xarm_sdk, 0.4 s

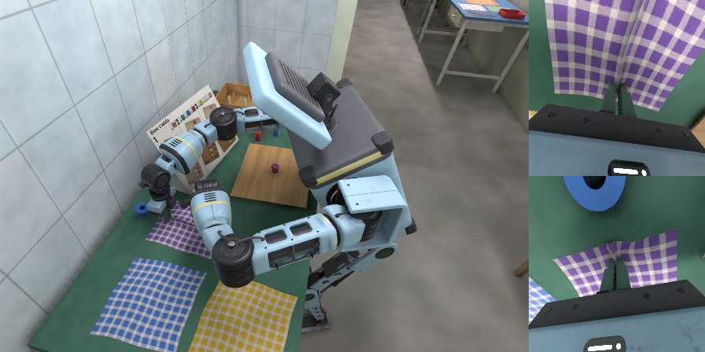R 633 -40 13, 0 1 -100, -41 -91 -1, 2. L 468 33 13, 1 0 -100, -40 -92 0, 7. Base. Camera 395 718 912, -11 -72 -68, -99 13 3
right.set_servo_cartesian([633.4, -39.5, 13.3, -179.3, 0.3, -24.3])
right.set_gripper_position(16)
left.set_servo_cartesian([468.2, 33.4, 13.3, -179.8, -0.4, -23.4])
left.set_gripper_position(52)
base.move(0.0, 0.0, 0.0)

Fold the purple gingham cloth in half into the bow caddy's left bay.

right.set_servo_cartesian([633.6, -39.5, 9.3, -179.6, 0.7, -24.3])
right.set_gripper_position(49)
left.set_servo_cartesian([468.5, 34.2, 9.3, -179.5, -0.3, -23.4])
left.set_gripper_position(55)
